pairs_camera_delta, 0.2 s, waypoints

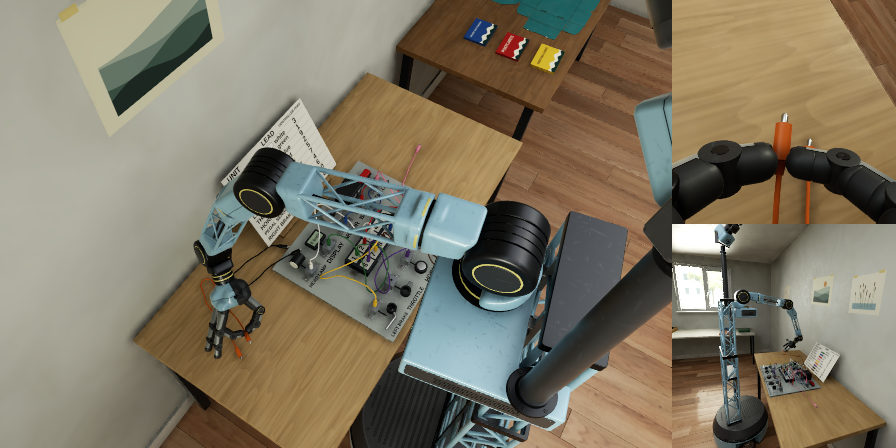R -268 323 1647, 28 92 29, -84 38 -39, 5, tips 0 -17 159, 30 99 175, 0 11 160, -30 108 170. Base. Camera 1657, 0 -53 -85

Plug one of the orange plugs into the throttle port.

position x=+15 y=-21 z=-22 rotation rx=+4.0 ry=-3.3 rz=-1.4 grip=-5 thumb thumb_x=+0 thumb_y=+17 thumb_z=-11 index index_x=+0 index_y=+0 index_z=+0 middle middle_x=+0 middle_y=-25 middle_z=-17 ring ring_x=+0 ring_y=+0 ring_z=+0 | base forward=+0 left=+0 turn_left=+0.0
